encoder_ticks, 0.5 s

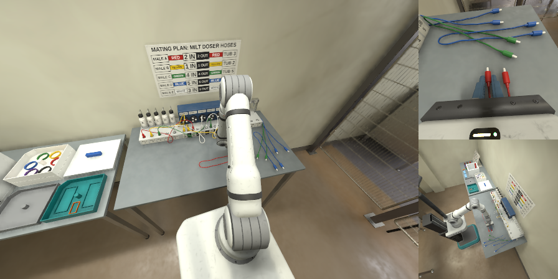R joints 14 49 118 -87 45 -18, 484 -265 16, -4 -72 -70, -100 7 -1, 13. Torso joints 566. Base. Head -17 47. Camera 0 127 747, 65 -20 -73, -29 -96 0
2203,2601,3393,1058,2561,1844,13,566,0,0,2048,1853,2583

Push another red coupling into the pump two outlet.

2203,2601,3393,1057,2561,1845,28,566,0,0,2048,1853,2581
